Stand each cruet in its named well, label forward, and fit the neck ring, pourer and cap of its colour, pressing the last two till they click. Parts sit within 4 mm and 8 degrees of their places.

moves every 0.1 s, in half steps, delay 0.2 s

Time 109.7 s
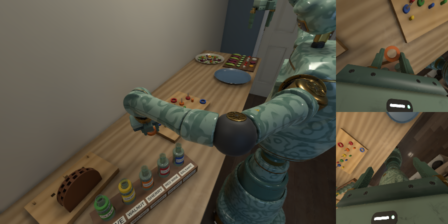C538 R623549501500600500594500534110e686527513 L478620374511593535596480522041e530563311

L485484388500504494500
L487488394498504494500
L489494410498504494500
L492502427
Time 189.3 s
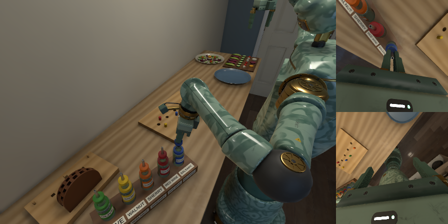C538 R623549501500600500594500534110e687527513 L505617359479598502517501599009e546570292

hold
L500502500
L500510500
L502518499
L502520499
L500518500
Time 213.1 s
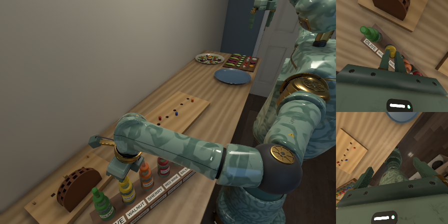C538 R624549501499600500594500534110e687527513 L458616324469595511534500594015e543569295

L500500500
hold
L502494499
L500482500
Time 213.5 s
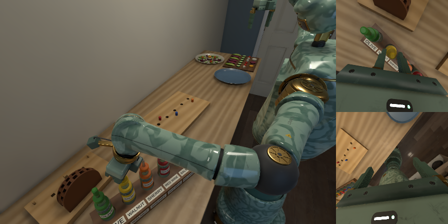C538 R623549500500600500594500534110e687527513 L457616324471595511534500594031e542569296

L500468500
L498464501
L496470501500500500469
L495484504
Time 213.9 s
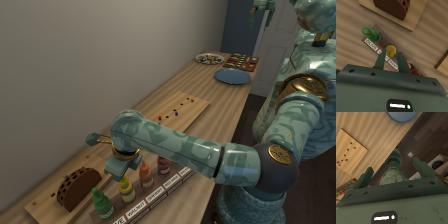C538 R623549501500600500594500534110e687527513 L457613324471595511534500594031e542569296

L492496502
L496504501
L500506500
L502504499
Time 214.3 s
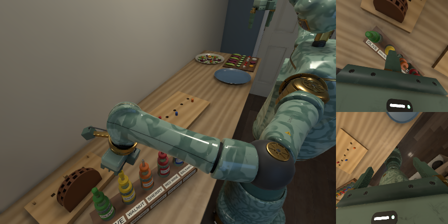C538 R623549501500600500594500534110e687527513 L456609324471595511534500594000e540568297

hold
L500502500
hold
hold
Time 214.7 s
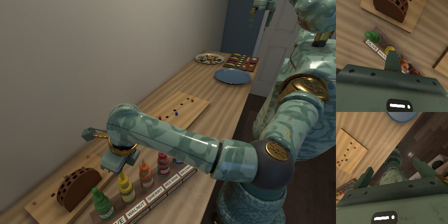C538 R623549501500600500594500534110e687527513 L456610324471595511534500594000e541568297

hold
L500506500
L500514500
L501520498
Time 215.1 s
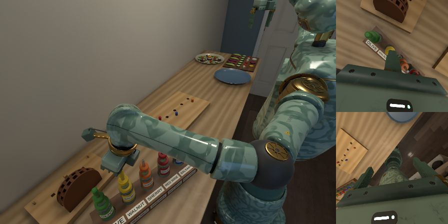C538 R623549501500600500594500534110e687527513 L456610325471595511534500594000e540568297

L499526498499500498500
L498530499
L497532497
L497532497
